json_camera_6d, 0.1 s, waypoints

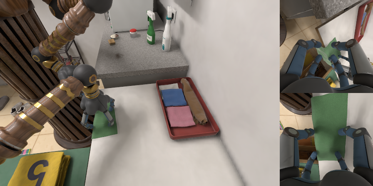R -203 127 683, -1 68 73, 79 46 -41, 110, tips 0 -66 179, 65 0 178, -1 63 179, -65 0 179. L -302 -22 767, 69 60 40, 66 -75 -1, 53, tips 0 36 179, 36 0 179, 0 -37 179, -36 0 179. Base. Camera 1419, -5 -68 -74
{"right": {"position": [-0.203, 0.127, 0.683], "rotation": [0.615, -0.572, 0.542, 0.788, 0.456, -0.414], "gripper": 0.110, "thumb": [0.000, -0.066, 0.179], "index": [0.065, 0.000, 0.178], "middle": [-0.001, 0.063, 0.179], "ring": [-0.065, 0.000, 0.179]}, "left": {"position": [-0.302, -0.022, 0.767], "rotation": [-0.298, -0.273, 0.915, 0.662, -0.749, -0.008], "gripper": 0.053, "thumb": [0.000, 0.036, 0.179], "index": [0.036, 0.000, 0.179], "middle": [0.000, -0.037, 0.179], "ring": [-0.036, 0.000, 0.179]}, "base": [0.000, 0.000, 0.000]}

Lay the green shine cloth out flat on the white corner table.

{"right": {"position": [-0.190, 0.127, 0.686], "rotation": [0.613, -0.577, 0.540, 0.790, 0.465, -0.400], "gripper": 0.116, "thumb": [0.000, -0.066, 0.179], "index": [0.065, 0.000, 0.179], "middle": [0.002, 0.069, 0.180], "ring": [-0.066, 0.000, 0.179]}, "left": {"position": [-0.302, -0.022, 0.766], "rotation": [-0.301, -0.269, 0.915, 0.660, -0.751, -0.004], "gripper": 0.053, "thumb": [0.000, 0.036, 0.178], "index": [0.037, 0.000, 0.179], "middle": [0.000, -0.037, 0.179], "ring": [-0.037, 0.000, 0.179]}, "base": [0.000, 0.000, 0.001]}
